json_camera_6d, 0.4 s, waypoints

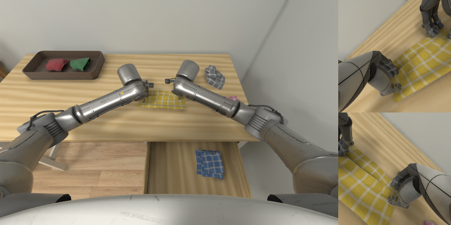R 55 -102 805, 1 69 73, -8 -72 69, 28, tips 15 29 134, 25 73 136, 7 72 136, -11 73 131. L -136 -83 790, -1 69 73, -8 72 -69, 27, tips 15 -29 134, 24 -72 136, 7 -72 136, -12 -73 132. Base. Head 0 56. Camera 1458, 0 -56 -83
{"right": {"position": [0.055, -0.102, 0.805], "rotation": [-0.997, 0.064, -0.046, -0.078, -0.723, 0.687], "gripper": 0.028, "thumb": [0.015, 0.029, 0.134], "index": [0.025, 0.073, 0.136], "middle": [0.007, 0.072, 0.136], "ring": [-0.011, 0.073, 0.131]}, "left": {"position": [-0.136, -0.083, 0.790], "rotation": [0.996, 0.070, -0.046, -0.082, 0.724, -0.685], "gripper": 0.027, "thumb": [0.015, -0.029, 0.134], "index": [0.024, -0.072, 0.136], "middle": [0.007, -0.072, 0.136], "ring": [-0.012, -0.073, 0.132]}, "base": [0.000, 0.000, 0.000], "head": [0.001, 0.976]}

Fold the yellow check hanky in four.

{"right": {"position": [0.060, -0.097, 0.783], "rotation": [-1.000, 0.027, -0.015, -0.031, -0.783, 0.622], "gripper": 0.033, "thumb": [0.015, 0.026, 0.134], "index": [0.025, 0.075, 0.136], "middle": [0.007, 0.076, 0.136], "ring": [-0.011, 0.076, 0.131]}, "left": {"position": [-0.139, -0.087, 0.774], "rotation": [0.996, 0.070, -0.049, -0.085, 0.781, -0.618], "gripper": 0.032, "thumb": [0.015, -0.026, 0.134], "index": [0.024, -0.075, 0.136], "middle": [0.007, -0.075, 0.135], "ring": [-0.012, -0.075, 0.132]}, "base": [0.000, 0.000, 0.000], "head": [0.001, 0.976]}
